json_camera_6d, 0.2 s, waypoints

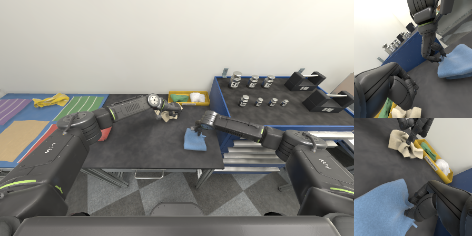R 127 88 713, 3 78 63, -14 -62 77, 2, tips 13 24 105, 20 38 104, 5 39 105, -9 35 47, -18 35 43. L 5 -11 712, 23 56 79, -92 38 0, 0, tips 18 -37 68, 14 -40 105, 6 -37 63, -9 -34 55, -19 -33 50. Base. Head 0 50. Camera 1446, 0 -64 -77
{"right": {"position": [0.127, 0.088, 0.713], "rotation": [-0.990, 0.108, -0.091, -0.139, -0.620, 0.773], "gripper": 0.002, "thumb": [0.013, 0.024, 0.105], "index": [0.020, 0.038, 0.104], "middle": [0.005, 0.039, 0.105], "ring": [-0.009, 0.035, 0.047], "little": [-0.018, 0.035, 0.043]}, "left": {"position": [0.005, -0.011, 0.712], "rotation": [0.307, 0.732, -0.608, -0.924, 0.383, -0.005], "gripper": 0.000, "thumb": [0.018, -0.037, 0.068], "index": [0.014, -0.040, 0.105], "middle": [0.006, -0.037, 0.063], "ring": [-0.009, -0.034, 0.055], "little": [-0.019, -0.033, 0.050]}, "base": [0.000, 0.000, 0.000], "head": [-0.001, 0.874]}

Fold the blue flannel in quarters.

{"right": {"position": [0.128, 0.085, 0.701], "rotation": [-0.990, 0.108, -0.092, -0.140, -0.666, 0.733], "gripper": 0.000, "thumb": [0.013, 0.034, 0.103], "index": [0.019, 0.035, 0.103], "middle": [0.005, 0.036, 0.104], "ring": [-0.009, 0.036, 0.047], "little": [-0.018, 0.034, 0.043]}, "left": {"position": [0.005, -0.011, 0.712], "rotation": [0.307, 0.733, -0.607, -0.924, 0.383, -0.005], "gripper": 0.000, "thumb": [0.018, -0.037, 0.068], "index": [0.014, -0.041, 0.105], "middle": [0.006, -0.037, 0.063], "ring": [-0.009, -0.034, 0.055], "little": [-0.019, -0.033, 0.050]}, "base": [0.000, 0.000, 0.001], "head": [0.001, 0.874]}
